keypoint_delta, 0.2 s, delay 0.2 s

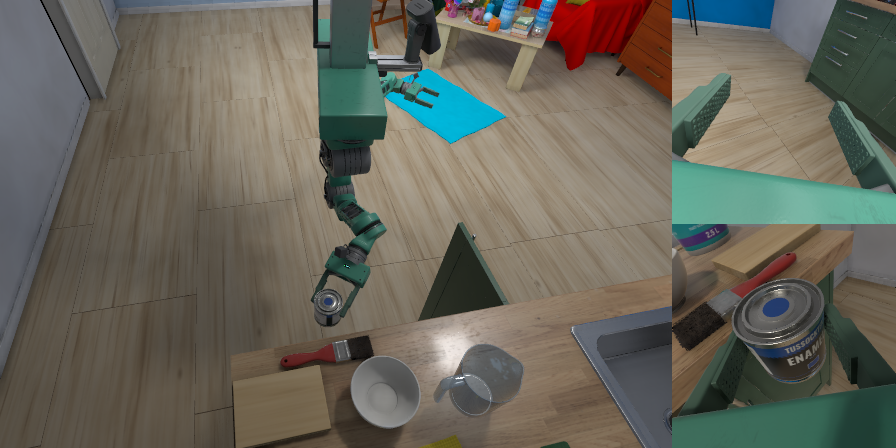R 10 921 503, -45 30 -84, -88 0 48, 73. L 529 1107 1780, 90 13 -42, -43 0 -90, 104. Base. Camera 1333, 3 76 65, 100 -3 0

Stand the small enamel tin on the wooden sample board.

R464429417447500517490500522 L500500499500500501500501501 B500500500
